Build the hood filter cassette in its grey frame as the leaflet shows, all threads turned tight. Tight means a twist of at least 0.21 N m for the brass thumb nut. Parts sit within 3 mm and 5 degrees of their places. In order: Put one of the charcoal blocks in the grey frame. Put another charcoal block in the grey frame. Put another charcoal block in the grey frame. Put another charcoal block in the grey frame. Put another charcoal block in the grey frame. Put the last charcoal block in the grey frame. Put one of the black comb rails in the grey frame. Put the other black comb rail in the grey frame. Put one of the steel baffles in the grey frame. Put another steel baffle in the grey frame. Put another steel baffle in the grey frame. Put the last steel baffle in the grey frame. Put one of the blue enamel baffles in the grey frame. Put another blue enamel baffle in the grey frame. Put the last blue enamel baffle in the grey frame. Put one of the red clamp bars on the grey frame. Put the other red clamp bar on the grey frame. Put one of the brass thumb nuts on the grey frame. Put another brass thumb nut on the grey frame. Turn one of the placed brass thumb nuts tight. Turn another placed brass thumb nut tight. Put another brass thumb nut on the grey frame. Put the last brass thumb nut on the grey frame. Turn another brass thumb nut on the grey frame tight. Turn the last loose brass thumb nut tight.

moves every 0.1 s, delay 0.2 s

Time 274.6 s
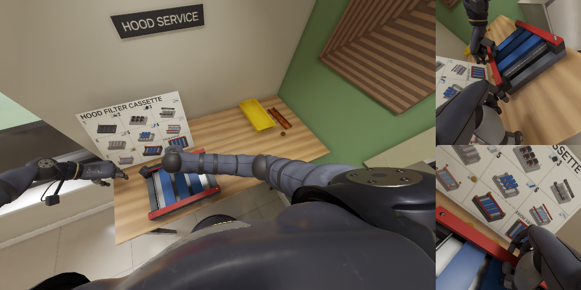C558 R450658325498600502461497592009t517530607i518562609m506545563r490543556l478542551e542618301 L394653299500600500408500461040t515491624i515416626m506456574r490460566l479461560e366564226 E482558

R500500500
R499500500
R499500499
R499500499
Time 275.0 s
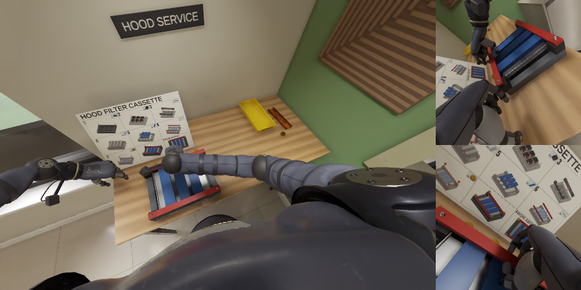C558 R450659325498600503462496592009t517530607i518562609m506545563r490543556l478542551e542618301 L394653299500600500408500461040t515491624i515416626m506456574r490460566l479461560e366564226 E482558

R500500498
R501500498e502499503
R502500499
hold
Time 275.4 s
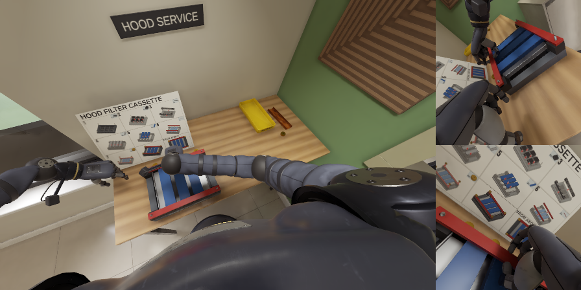C558 R450659325498600503462496593009t517530607i518562609m506545563r490543556l478542551e542618300 L394653299500600500408500461040t515491624i515416626m506456574r490460566l479461560e366564226 E482558

R501500501
R501501502
R500501501
R499501499
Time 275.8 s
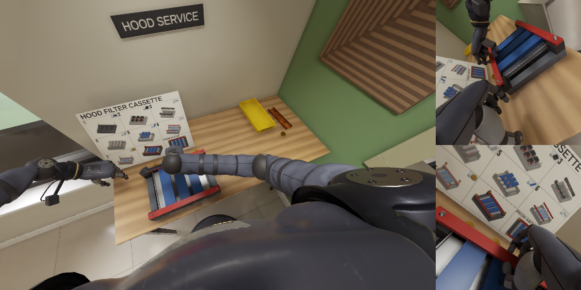C558 R451659325498600503462496592009t517530607i518562609m506545563r490543556l478542551e542618301 L394653299500600500408500461040t515491624i515416626m506456574r490460566l479461560e366563226 E482558

R499501499
R500501500
R500501500
hold
